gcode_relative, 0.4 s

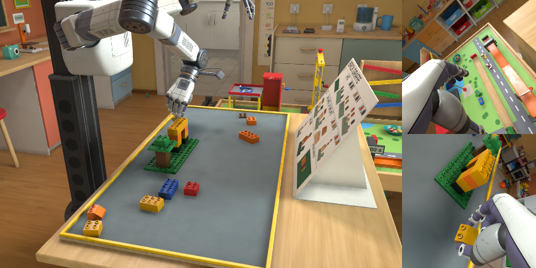R 426 -212 50, -25 0 -97, -2 -100 1, 15, tips 15 25 124, 15 66 125, 7 45 63, -10 43 56, -22 42 50. L 538 301 337, 0 0 -100, -100 0 0, 96, tips 15 12 123, 21 -106 124, 4 -106 125, -13 -107 122, -28 -104 102. Camera 807 -1339 517, -24 88 -40, 97 25 -1

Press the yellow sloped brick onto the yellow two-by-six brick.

T1 G91 G1 X-2.2 Y1.1 Z3.3 A-0.7 B-16.2 C-17.9 S0.5
T2 G91 G1 X0.0 Y-0.1 Z0.0
